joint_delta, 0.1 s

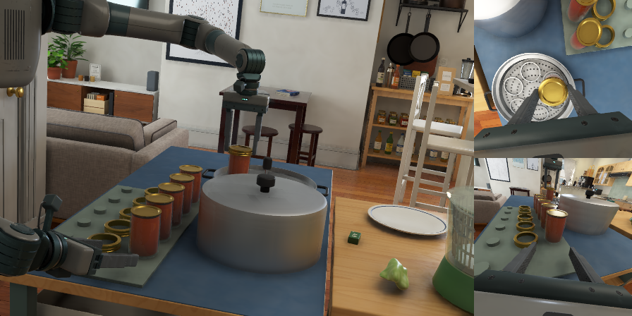R joints 48 32 -66 60 -44 64 -100, 653 -88 41, -5 94 -34, 100 5 -1, 86. L joints 82 71 -91 98 86 -81 -40, 555 513 151, 0 0 -100, -92 -40 0, 72. Torso joints 856. Base. Camera 1390 -832 535, -51 82 -25, 83 55 10

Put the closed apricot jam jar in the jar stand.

R500500500500500500499500 L473495495493486530501490 B500500500
